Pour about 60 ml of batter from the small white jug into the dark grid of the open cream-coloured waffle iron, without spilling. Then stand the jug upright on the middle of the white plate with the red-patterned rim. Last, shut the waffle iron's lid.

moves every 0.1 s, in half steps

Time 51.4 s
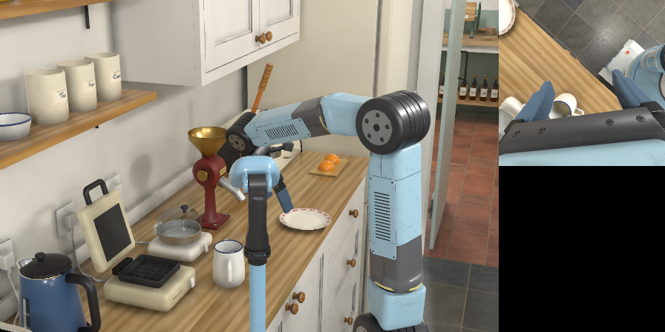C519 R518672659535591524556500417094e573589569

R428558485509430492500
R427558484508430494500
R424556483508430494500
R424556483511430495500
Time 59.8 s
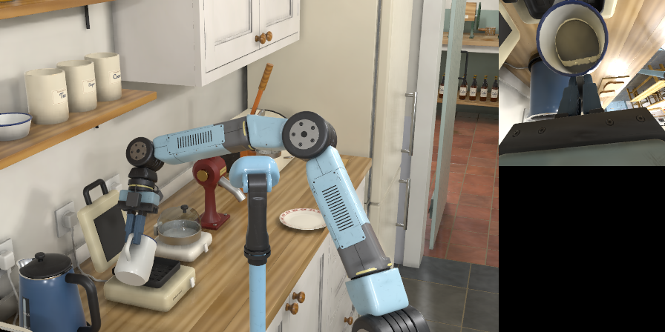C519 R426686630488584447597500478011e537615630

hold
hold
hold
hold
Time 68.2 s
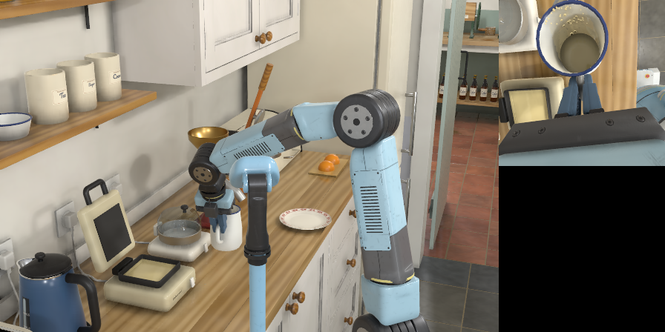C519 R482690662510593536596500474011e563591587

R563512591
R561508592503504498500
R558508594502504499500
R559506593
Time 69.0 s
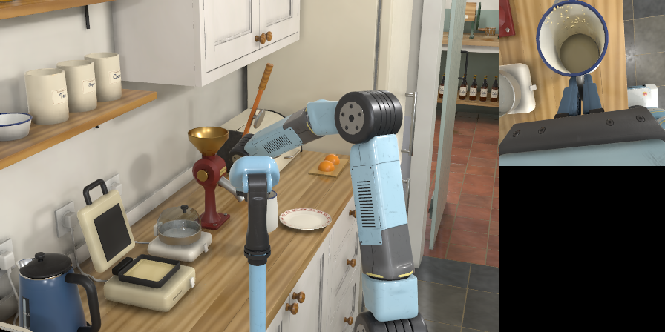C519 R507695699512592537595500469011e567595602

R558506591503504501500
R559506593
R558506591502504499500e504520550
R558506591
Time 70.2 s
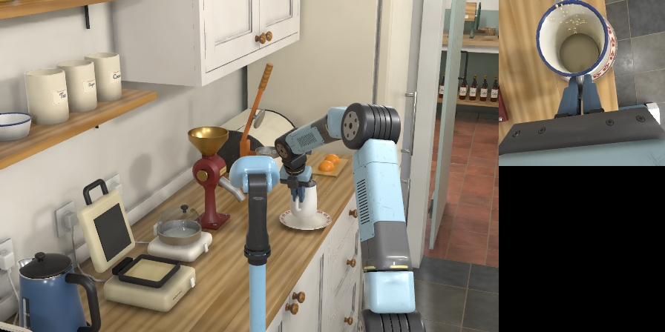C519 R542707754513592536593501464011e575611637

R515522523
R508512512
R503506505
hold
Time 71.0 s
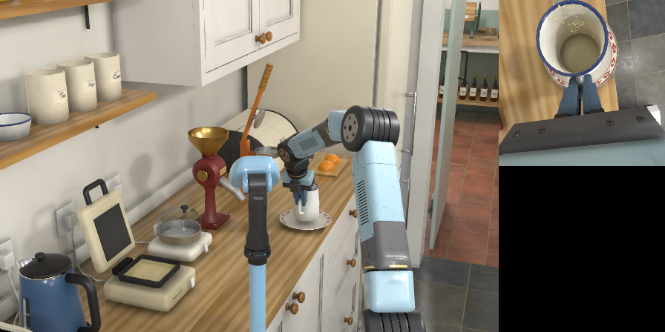C519 R543711756514592536593500464011e575614640

hold
hold
R499494498
hold
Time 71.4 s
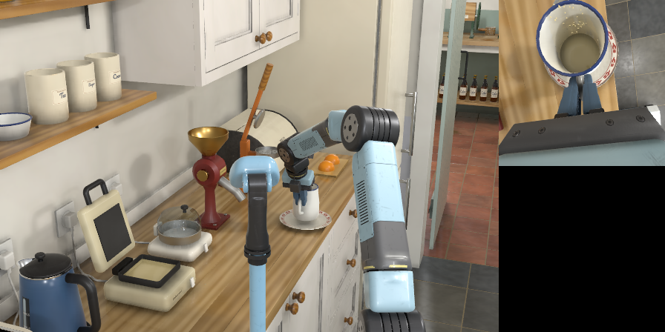C519 R543711756514592536593500464011e575614640

hold
hold
R500498500503500498500
R500502500
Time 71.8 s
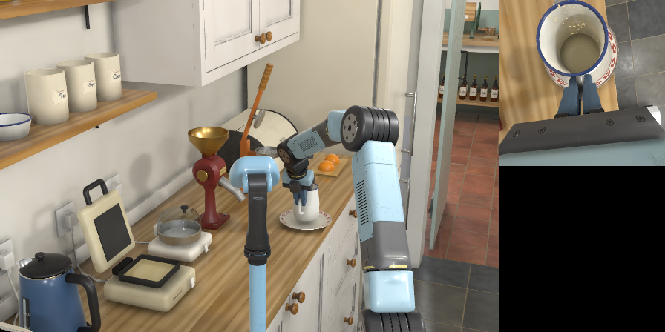C519 R543711756514592537593500464011e575614640

R498506501
R500506500
R500506500
R500504500
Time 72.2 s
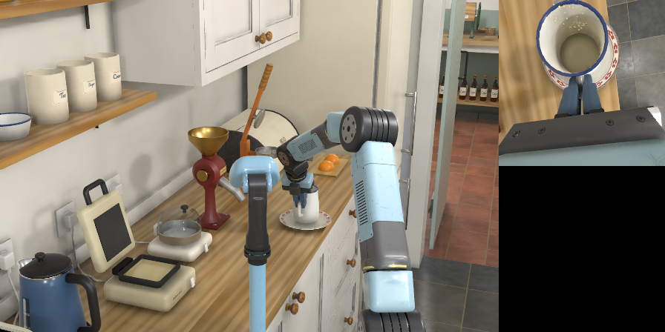C519 R543713757514592537593500464011e574614641

R498506501
R500504500503500501500
R500504500
R502502499
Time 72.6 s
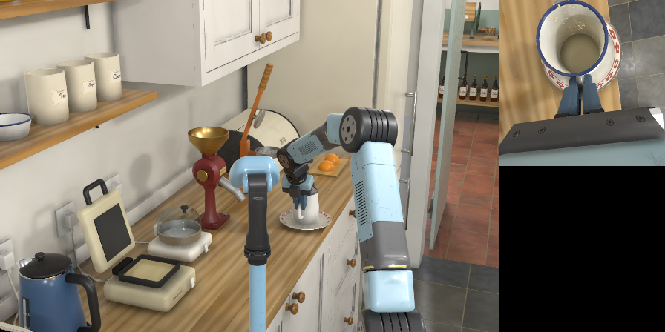C519 R543715757514592538593501464011e574615642

R499504498
R499504498
R499506498
R499496498
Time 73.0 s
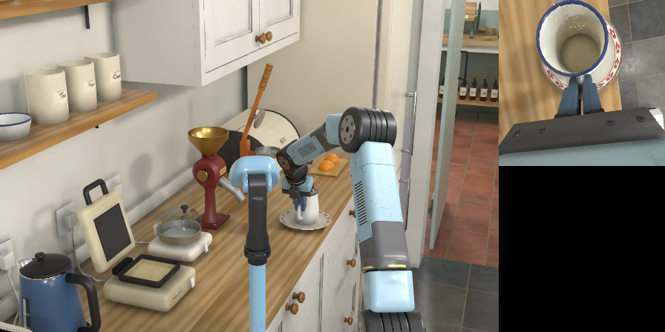C519 R543716757514591539593500464011e574615642

hold
hold
hold
hold
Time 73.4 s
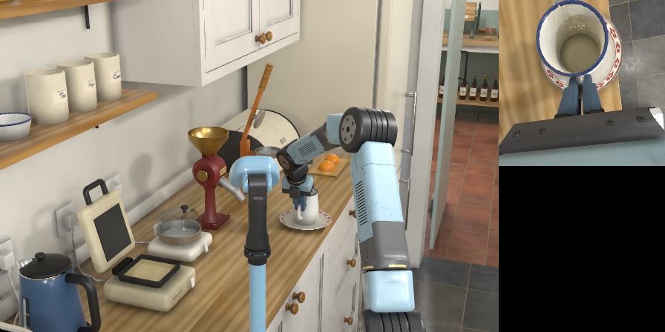C519 R543716757514592538593501464011e574615642

hold
R500498500500500500523
hold
hold
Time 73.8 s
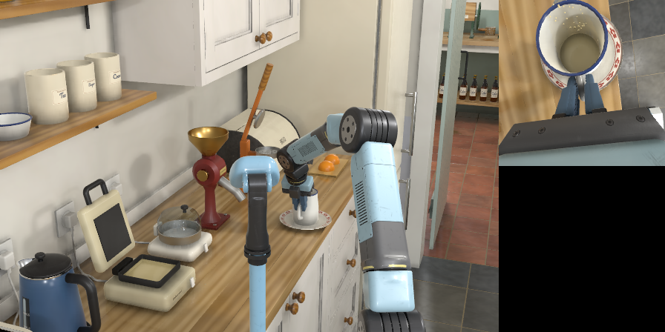C519 R543716757514592537593501464015e574615642

hold
hold
hold
hold
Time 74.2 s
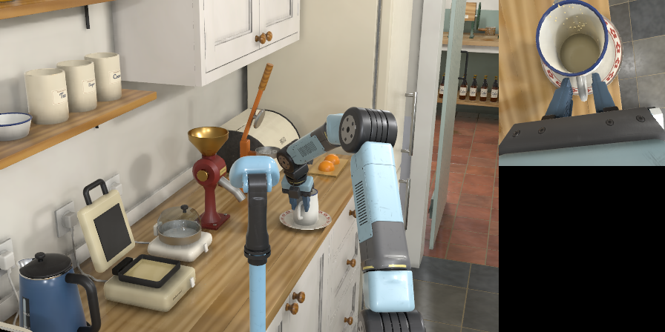C519 R543716757514592538593501464034e574615642

hold
R499490496
R497480492
R496464486
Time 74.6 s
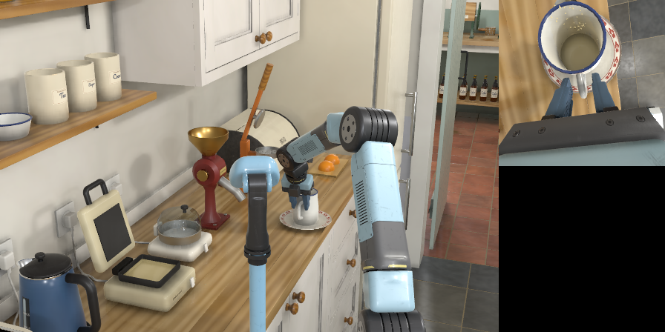C519 R543713756514592538593501464034e574614641

R492450484
R486432478
R479422476
R468420466501500504500
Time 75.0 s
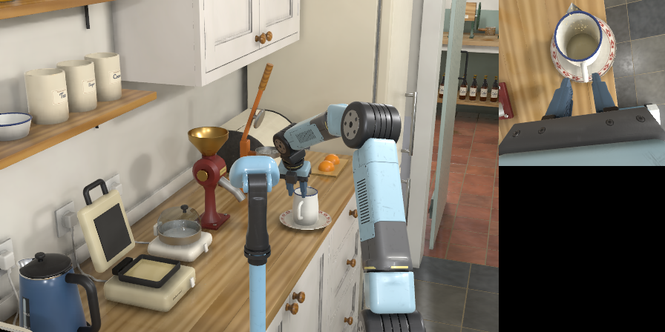C519 R539699752513592538593501464034e574610634

R454430456498500508500
R441442441499498513500
R430454431498496516500
R426460424499496517500
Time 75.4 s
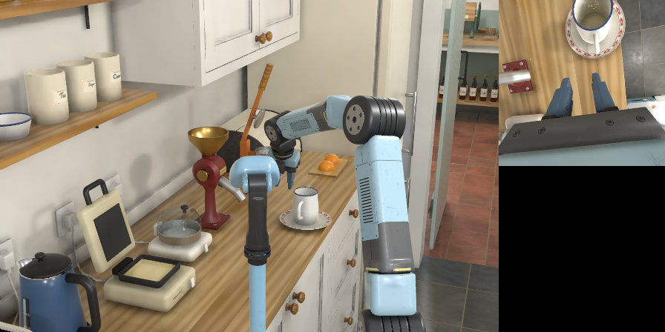C519 R526688739504593537593510466034e574603624

R425466423499496517500
R424466421499496517500
R424466421498496518503
R424466421498496518500
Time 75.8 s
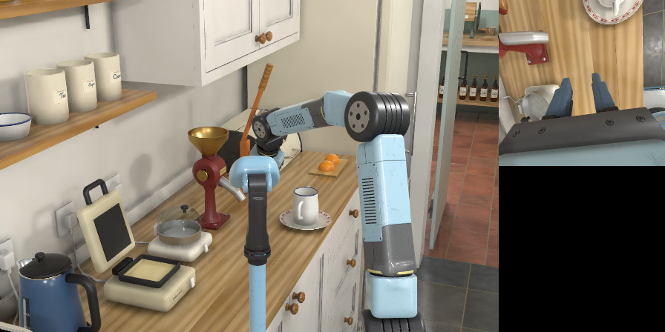C519 R510681722491592537592522468034e574598612

R425466423498496518500
R422464422499496520500
R424464421499498520500
R424464421499496517500
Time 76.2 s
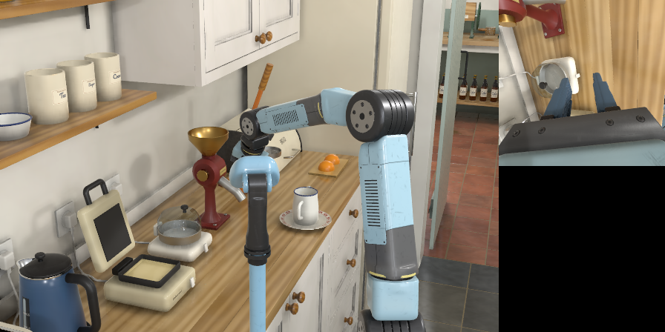C519 R493674706477590536589535470037e573594601

R424466421499496517500
R425464423498496518500
R425464423498496518500
R425466423499496520500
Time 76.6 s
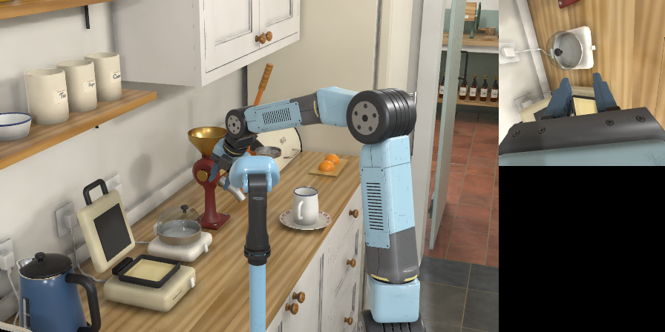C519 R479668691466587535585544472037e572591591

R424464421499496520500
R422464422498496518500
R421466425499496517500
R416470436499496517500
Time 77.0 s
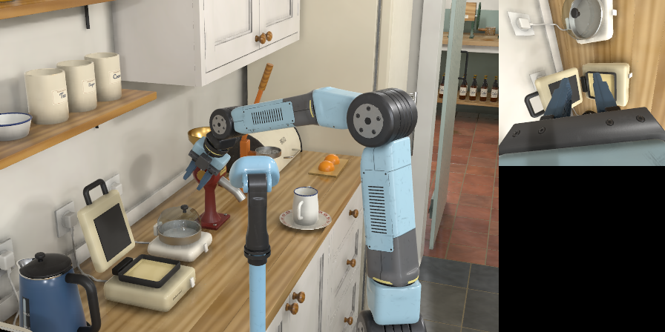C519 R462661675454582534579555474037e571590583

R410472447499496520500
R401480467499496520500
R395484479501496519500
R390490489498496518500
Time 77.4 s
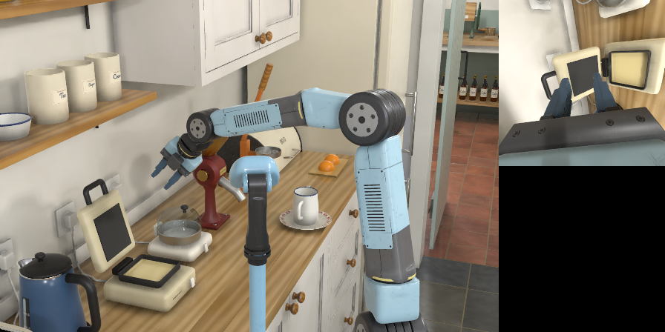C519 R438656667441574532570567476037e567591590

R388488490498496518500
R386490494501496519500
R387490493501496519500
R400490494499496517500
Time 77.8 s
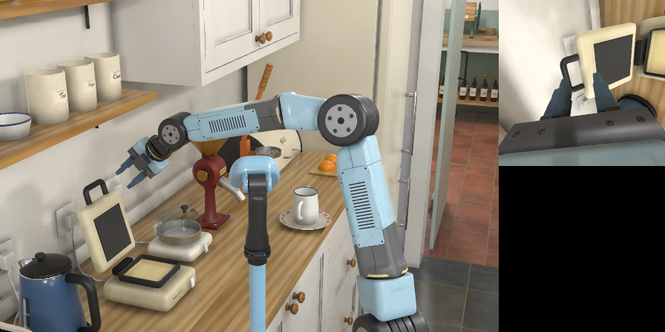C519 R414655666431566529562575477037e556596603

R416490496500498514500e448520527
R439492495501498512500e461514514
R462496497500498507500
R484496501
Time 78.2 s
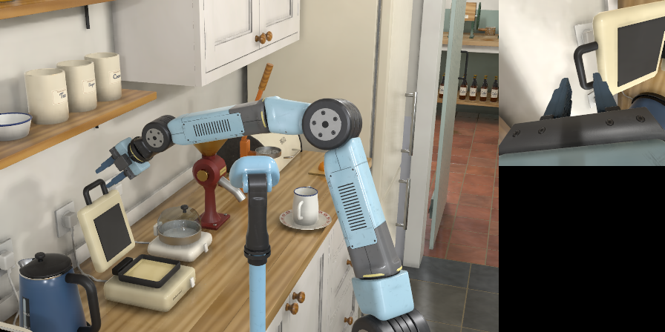C519 R402654665426561528557579478037e548600607

hold
hold
hold
hold
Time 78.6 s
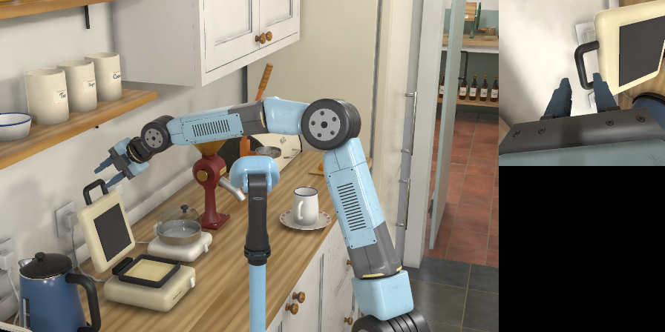C519 R402654665426561528557579478037e547600608

hold
hold
R502498499
hold
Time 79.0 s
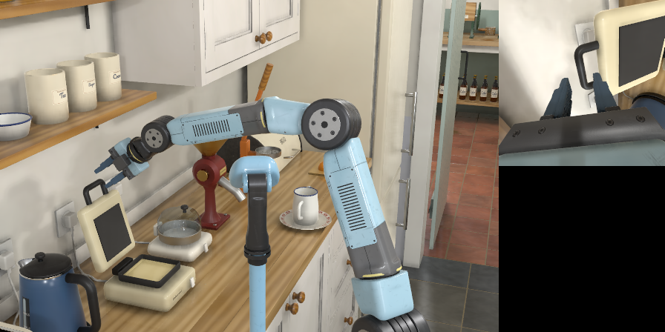C519 R402654665426561528557579478037e547600608

R500498500
hold
hold
R496500501
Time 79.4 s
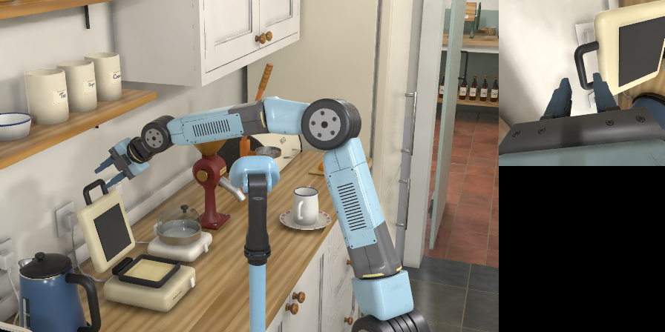C519 R402654665426561528557579478037e547600608

R492504503
R484510506501500502500
R478516507
R471522510
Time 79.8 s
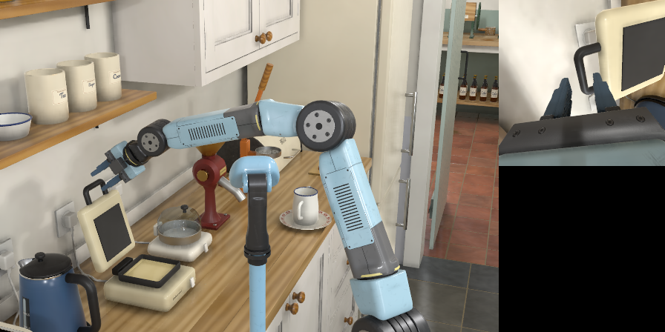C519 R398657667425560528556580478037e545602610

R467524512500500500497
R469522511
R473518511
R483512507501500502500
